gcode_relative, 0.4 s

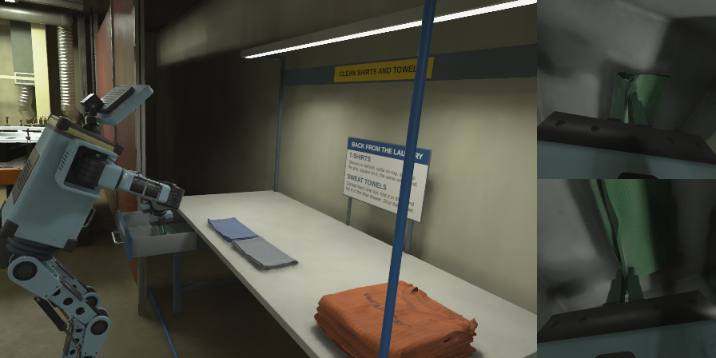R 446 66 717, 15 -2 -99, 98 -14 15, 7. L 474 279 719, 16 -3 -99, 98 -14 16, 8. Base. Camera -191 -1680 1404, 58 79 -20, 81 -58 6

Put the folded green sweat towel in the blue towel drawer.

T1 G91 G1 X-25.9 Y2.7 Z-15.9 A0.0 B-2.3 C-0.3 S4.3
T2 G91 G1 X-26.7 Y1.7 Z-15.8 A-0.3 B-2.1 C0.0 S7.5
